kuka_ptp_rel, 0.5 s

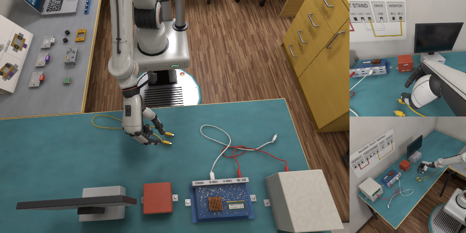R joints 12 4 134 -74 -21 117, 605 15 100, 23 52 -82, 91 -42 -2, 7, tips 22 46 177, 22 87 178, 9 62 106, -15 57 94, -30 55 85. Torso joints 465. Base. Camera 885 90 841, -44 -1 -90, 7 100 -4

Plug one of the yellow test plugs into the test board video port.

PTP_REL {A1 3.88, A2 5.16, A3 1.77, A4 9.83, A5 -8.85, A6 -13.74}
GRIP(6.7)
